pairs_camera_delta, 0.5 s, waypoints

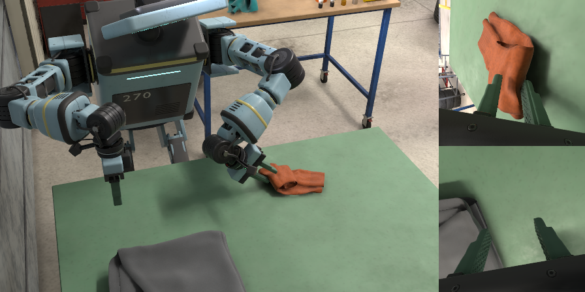R -262 119 1415, 2 86 51, -24 -49 84, 61. L 149 86 1666, 73 37 57, -60 75 28, 28. Base. Camera 1091, 0 -81 -59

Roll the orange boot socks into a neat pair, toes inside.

R: position x=+0 y=+0 z=+0 | L: position x=-24 y=+3 z=-8 rotation rx=-0.3 ry=-0.5 rz=+0.5 | base forward=+0 left=+0 turn_left=+0.0
